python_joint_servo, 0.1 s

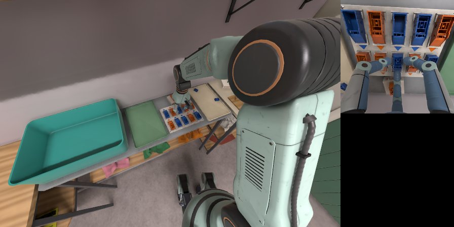R joints -15 21 101 -4 47 -65, 458 124 42, 1 0 -100, 14 99 0, 31, tips 0 -23 146, 21 12 146, -21 12 146. Torso joints 174. Camera 50 206 592, 56 -3 -83, -6 -100 0
arm.servo_j([-0.260, 0.368, 1.758, -0.068, 0.827, -1.127])
arm.gripper.move(0.031)
arm.move_thumb(0.000, -0.023, 0.146)
arm.move_index(0.021, 0.012, 0.146)
arm.move_middle(-0.021, 0.012, 0.146)
torso.move(0.174)

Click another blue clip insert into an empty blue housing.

arm.servo_j([-0.256, 0.313, 1.856, -0.065, 0.698, -1.088])
arm.gripper.move(0.032)
